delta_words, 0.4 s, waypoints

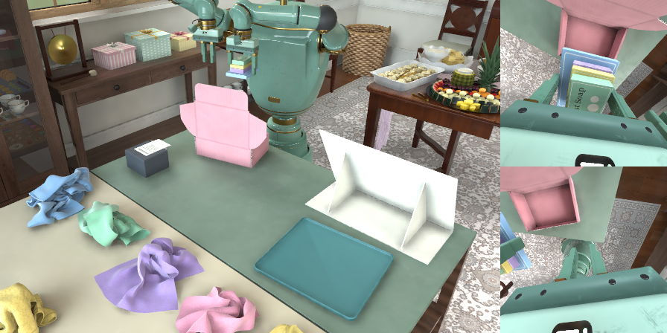R -159 506 1659, 0 100 -3, -93 2 37, 23. L -25 517 1561, 0 100 0, -91 0 42, 84. Base. Camera 1625, 0 52 86, 100 -1 0

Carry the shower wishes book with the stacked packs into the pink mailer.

R left 55 down 67 near 21 tipnear 17 ccw 24 tipright 7 close 15 L left 21 down 83 near 40 tipaway 0 close 10
